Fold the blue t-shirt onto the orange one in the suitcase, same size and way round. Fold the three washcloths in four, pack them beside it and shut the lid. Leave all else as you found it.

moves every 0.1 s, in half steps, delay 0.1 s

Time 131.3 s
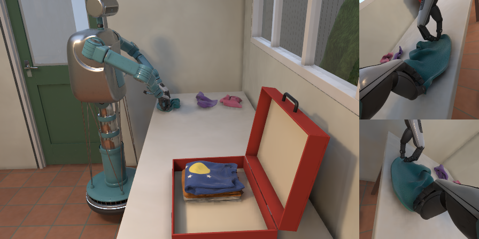C522 R464683747500600500567500574000t517544621i521554624m504556623e443598666 L461683797500600500419500558001t516459622i520443624m504444623e400590849

Rt500509497i499494497 Lt501489496i500510497
Rm500498500
Ri500493498 Lt501488496
Ri500493498 Li499510496
Lt501487495m501502499
Rt501509497i499492497m501498500 Li499511496m501503499
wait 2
Rt501510496i500491497m500498499
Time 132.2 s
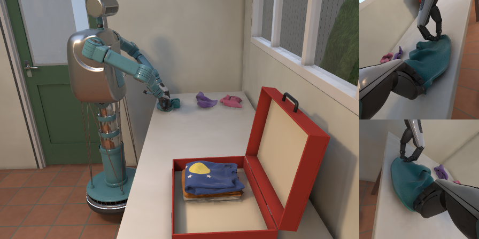C522 R464683747500600500567500574000t516545622i520554624m505553623e443598666 L461683797500600500419500558000t516459623i521443625m505445623e400590849

hold
R503494495500504500500 L501494502501498502500
R504476489500510500500e508484488 L506474500501494502500
R506456482500516500500 L510454499500492500500
R506444479498520501500 L512442495500490500500
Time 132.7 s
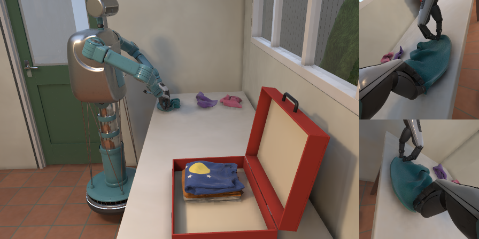C522 R465680746500600500570499571000t515546621i521553624m505552623e444595663 L462680797500600500417500556000t516459623i521443625m505445624e400588851

R508440475498520501500i499491496 L512438495500490500500
R509436474500522500500 L513434494500488500500
R510432468500520500500t500496503i500498501m500499502e514466467 L515430493500488500500
R510428465500516500500e515456466 L515426487500492500500
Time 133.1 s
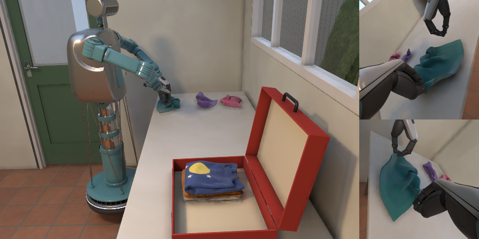C522 R466669741500600500579500561000t515546621i522553624m505552623e446592658 L464668796500600500413500550000t516459623i521443625m505445624e398584852

R511426464500512500500t500498503i499497501 L516424479500494500500
R510422462500512500500t500502499i499496498 L518422472
R509422458498512501500t500503499i499495498m500499500 L517422464500496500500
R507448471t501504499 L512448474
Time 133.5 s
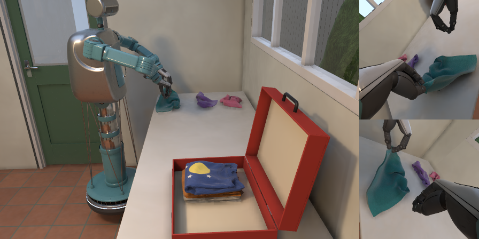C522 R469653734500600501585499552000t515542625i521553626m504551625e449582650 L468652792500600500411500546000t516459623i521443625m505445624e399580853

L504480489
hold
R500500500
L500500500
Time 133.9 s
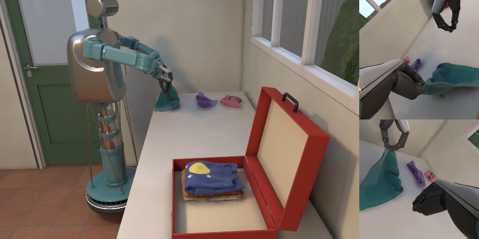C522 R469646730500600500587500550000t515543624i521552626m504551625e449578646 L469645788500600500410500545000t516459623i521443625m505445624e401579853

hold
hold
hold
Rt500503499i500496499
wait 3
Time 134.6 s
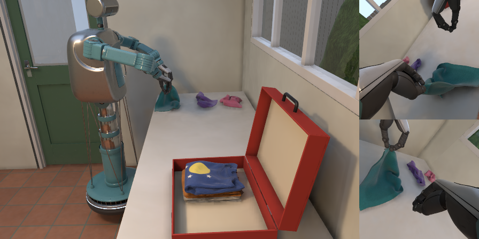C522 R469646730500600500587500550000t515543624i521552626m504551625e449578646 L469645788500600500411500545000t516459623i521443625m505445624e401579853

hold
Rt501502499
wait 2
R492506509
R484512519500502500500t500502499i500498499
R481518524t500496500i500504500m500505500
R480520525500502500500t500497500i500503500m500503500
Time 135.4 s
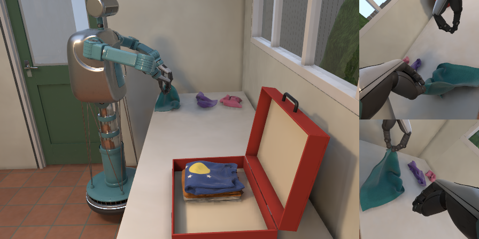C522 R467648732500600500587500549000t515542624i522552626m504551625e449581649 L469645788500600500411500545000t516459623i521443625m505445624e401579853

R477524525500502500500t500491500i500509500m500508500
R478526527500504500500t500497500i500503500m500503500
R477528528t500493500i500506499m500507500
R478530529500502500500t501498500i500502499m500503500
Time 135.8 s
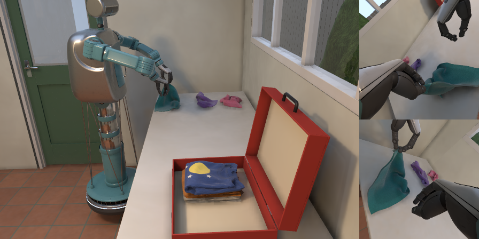C522 R463653738500600500588501547007t515536624i522558626m504558625e448586656 L469645788500600500411500545000t516459623i521443625m505445624e401579853

R478534529500504500500t501493500i500507500m500508500
R479536528t500497500i500503500m500503500e491524536
R479536528502502499500t500493500i500507500m500507500
R482538528500502497500t500497500i500502500m500502500
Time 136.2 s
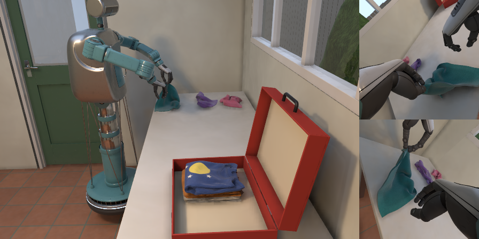C522 R458660744500600500589500546019t515530624i522563625m504564625e446592663 L469645788500600500411500545000t516459623i521443625m505445624e401579853

R485540529502504496500t500492500i500507500m500507500
R485542529502504496500t500497500i500503500m500502500
R485542526502504496500t500493500i500507500m500507500
R487542524502502496500t500497500i500503500m500502500
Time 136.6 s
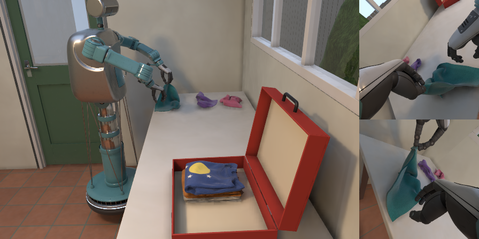C522 R455669750502600500590498543030t515524624i522569625m504570625e442599670 L469645788500600500411500545000t516459623i521443625m505445624e401579853

R490542519502502496500t500495500i499505500m500505500e469544516
R492542512502502496500e463550506
R495540507503502497500e465548499
R498536501e468540496
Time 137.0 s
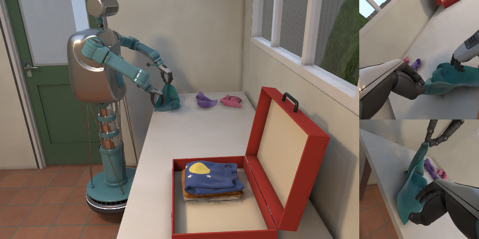C522 R453678753505600502591495542040t515519624i521575625m504575625e435608673 L469645788500600500411500545000t516459623i521443625m505445624e401579853

R502534499e469536495
R502528499e471530496
R500518500e480520498
hold
